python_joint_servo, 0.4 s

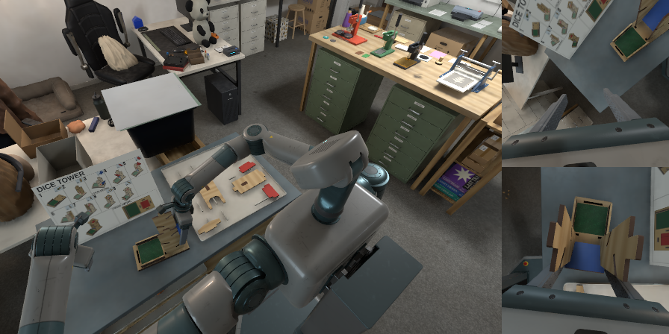R joints 82 -9 -102 85 -102 64 18, 499 261 77, 5 25 -97, 98 -18 0, 95. L joints -15 82 36 124 -108 98 -16, 467 591 301, 37 22 -90, -58 -70 -41, 90. Torso joints 805. Base. Camera -95 356 1087, 52 -42 -75, -61 -79 2
right.servo_j([1.435, -0.162, -1.775, 1.481, -1.772, 1.126, 0.305])
right.gripper.move(0.095)
left.servo_j([-0.269, 1.426, 0.627, 2.172, -1.888, 1.714, -0.277])
left.gripper.move(0.090)
torso.move(0.805)
base.move(0.000, 0.000, 0.000)

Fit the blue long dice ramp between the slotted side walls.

right.servo_j([1.414, -0.205, -1.781, 1.407, -1.773, 1.117, 0.278])
right.gripper.move(0.085)
base.move(0.000, 0.000, 0.001)
